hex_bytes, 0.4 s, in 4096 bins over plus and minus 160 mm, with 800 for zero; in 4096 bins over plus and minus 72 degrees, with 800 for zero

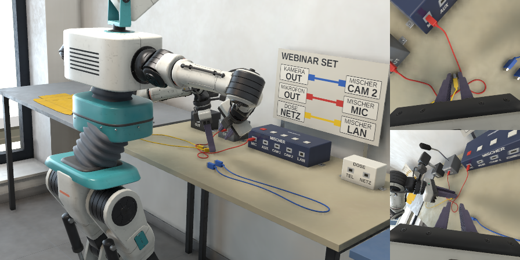R 129 512 1788, -16 59 79, 57 71 -41, 27. L 91 623 1948, 25 97 1, 2 1 -100, 21. Base. Camera 641, 1 27 96, 100 -4 0

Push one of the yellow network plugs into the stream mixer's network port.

800800800800800800CA8800800800800800800FFF800800800
